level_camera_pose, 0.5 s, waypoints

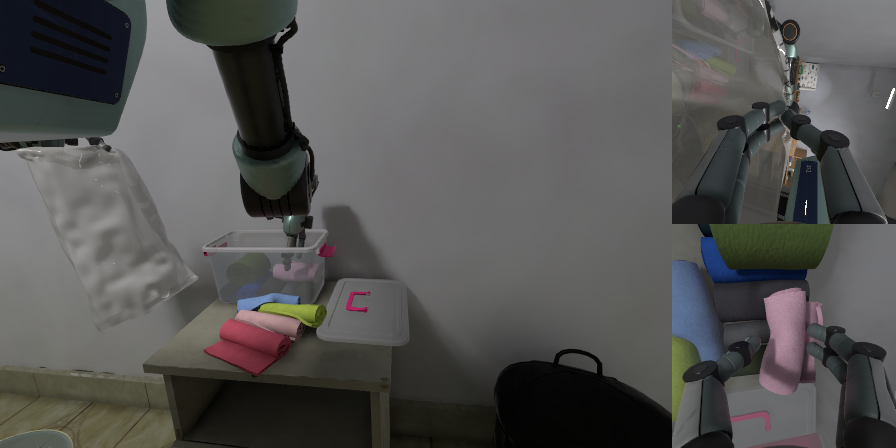R -137 293 848, -18 96 19, 19 -16 97, 50, tips 0 -35 145, 12 33 146, -12 33 147. L -470 -14 678, 97 25 -2, 25 -97 -1, 0, tips 0 5 147, 12 -6 148, -12 -6 148. Base. Camera 388, -1 23 97, 100 6 0
R466573462482596519519484597050t500500500i500500500m500500500 L383496419597525498525403499000t500500500i500500500m500500500 B500500500

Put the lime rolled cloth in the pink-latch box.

R466547454456589512520497598051i500501500m500501500 Lt500480489i500515493m500516492
